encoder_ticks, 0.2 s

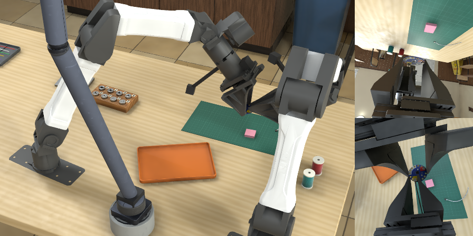R joints 5 22 99 64 40 85, 389 -114 129, -11 76 -64, 99 14 -1, 16. L joints 43 30 74 41 65 -31, 394 -85 111, 8 -65 -75, 99 14 -1, 43. Camera -743 -544 1007, 69 40 -61, 50 -87 0
2100,2294,3175,2776,2500,3012,16,2541,2392,2894,2518,2789,1697,43

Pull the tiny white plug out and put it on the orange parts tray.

2104,2300,3180,2764,2500,3013,16,2541,2392,2894,2518,2789,1697,33
